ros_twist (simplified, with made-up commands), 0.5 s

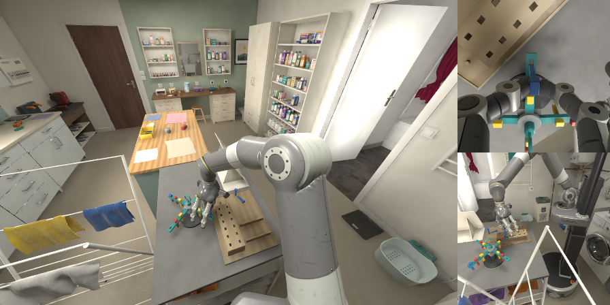R 480 334 1055, -5 5 -100, -94 34 6, 7, tips 0 -16 174, 30 95 176, 0 14 177, -30 96 176. Base. Camera 27 169 1738, 80 12 -58, 14 -99 0

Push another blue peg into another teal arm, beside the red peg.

twist: {linear: {x: 0.000, y: -0.002, z: -0.017}, angular: {x: 0.00, y: 0.00, z: 0.00}}
gripper: {position: 0.000}
thumb: {thumb_x: 0.000, thumb_y: 0.000, thumb_z: 0.000}
index: {index_x: 0.000, index_y: 0.000, index_z: 0.000}
middle: {middle_x: 0.000, middle_y: 0.000, middle_z: 0.000}
ring: {ring_x: 0.000, ring_y: -0.002, ring_z: 0.001}
cmd_vel: {linear: {x: 0.000, y: 0.000}, angular: {z: 0.000}}
